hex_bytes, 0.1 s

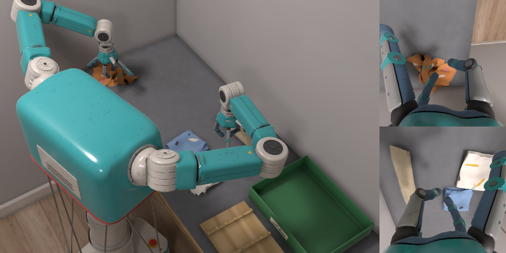R 158 1339 1115, -1 100 0, -100 -1 2, 12, tips 0 -13 123, 96 0 108, 0 13 123, -95 0 109. L -305 1366 1467, 1 100 0, -29 1 -96, 30, tips 0 22 123, 96 0 109, 0 -22 123, -97 0 108. Base. Camera 1484, 1 76 65, 100 -2 0

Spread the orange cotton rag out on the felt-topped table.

800800800800800800E5E8008008008008008008008008008008008007947E182D8067F9874C27800800800800800800800800800800800800800800800
